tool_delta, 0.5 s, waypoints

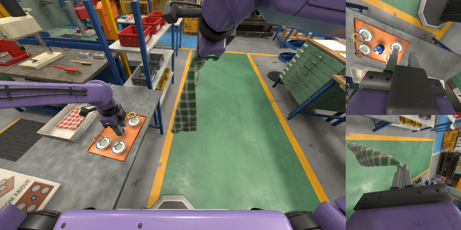R 82 144 362, 1 70 71, 0 -71 70, 2. L -238 445 295, 0 100 1, -1 1 -100, 31. Base. Head 0 50. Camera 1541, 0 76 65, 100 0 0

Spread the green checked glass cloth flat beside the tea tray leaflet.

R500502505501500500503 L500496502500500500500 B496500520
